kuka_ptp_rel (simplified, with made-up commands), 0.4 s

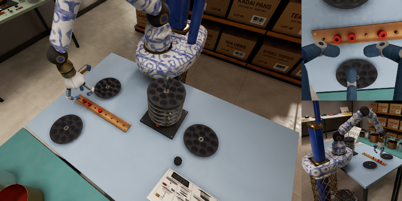R joints 28 42 6 101 -7 39 -71, 492 -188 886, -2 1 -100, 60 80 -1, 43, tips 0 -30 133, 26 15 133, -25 15 133. Torso joints 582. Base. Camera 721 378 1515, -48 -32 -82, -52 85 -3

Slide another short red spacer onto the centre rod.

PTP_REL {A1 -0.54, A2 6.87, A3 -0.85, A4 -0.99, A5 -0.95, A6 -5.89, A7 0.66}
GRIP(42.6)
